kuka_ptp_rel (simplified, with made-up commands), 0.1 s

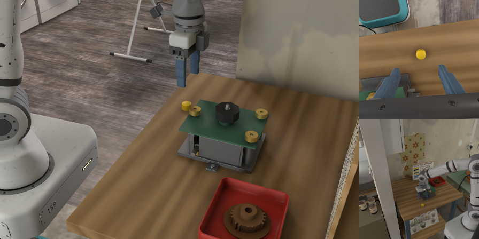R joints -41 8 113 0 58 48, 384 280 961, 0 0 -100, 12 99 0, 66. Torso joints 385. Base. Camera 641 -534 1412, -27 78 -56, 95 33 0

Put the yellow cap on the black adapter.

PTP_REL {A1 -0.04, A2 0.72, A3 1.64, A4 0.11, A5 -2.75, A6 -0.60}
